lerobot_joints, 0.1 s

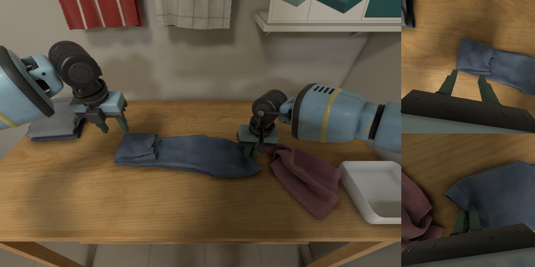R joints 112 27 -105 75 -85 69 -133, 588 -161 19, 0 9 -100, 1 100 9, 8. L joints 111 43 -82 92 80 -88 48, 585 244 151, 17 -1 -98, 0 -100 1, 49. Torso joints 412. Base. Head 0 45. Camera 191 0 521, 71 0 -71, 0 -100 0
{"right_j1.pos": 112.3, "right_j2.pos": 27.1, "right_j3.pos": -105.3, "right_j4.pos": 74.9, "right_j5.pos": -85.0, "right_j6.pos": 69.0, "right_j7.pos": -132.6, "right_grip.pos": 7, "left_j1.pos": 111.5, "left_j2.pos": 42.8, "left_j3.pos": -81.6, "left_j4.pos": 92.1, "left_j5.pos": 79.7, "left_j6.pos": -88.4, "left_j7.pos": 48.5, "left_grip.pos": 44, "t1.pos": 412.4, "forward.pos": 0.0, "left.pos": 0.0, "turn_left.pos": 0.0, "pan.pos": -0.1, "tilt.pos": 44.9}

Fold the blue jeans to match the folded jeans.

{"right_j1.pos": 112.9, "right_j2.pos": 27.3, "right_j3.pos": -105.1, "right_j4.pos": 75.5, "right_j5.pos": -84.7, "right_j6.pos": 69.6, "right_j7.pos": -132.3, "right_grip.pos": 5, "left_j1.pos": 111.5, "left_j2.pos": 42.8, "left_j3.pos": -81.5, "left_j4.pos": 92.1, "left_j5.pos": 79.7, "left_j6.pos": -88.5, "left_j7.pos": 48.5, "left_grip.pos": 44, "t1.pos": 412.3, "forward.pos": 0.0, "left.pos": -0.1, "turn_left.pos": 0.0, "pan.pos": -0.1, "tilt.pos": 44.9}
